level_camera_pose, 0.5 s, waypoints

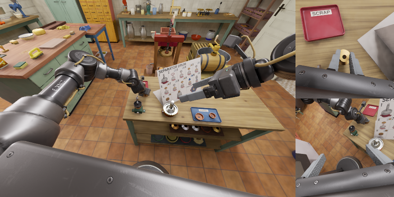R 145 240 229, -61 73 30, 64 23 73, 110. L -17 602 557, 22 82 53, 92 0 -38, 24. Base. Camera 648, 0 77 63, 100 0 0
R536560307439573530564523573110 L496651389522582553592500462024 B500500500

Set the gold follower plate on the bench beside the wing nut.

L496652389522582553592500462000
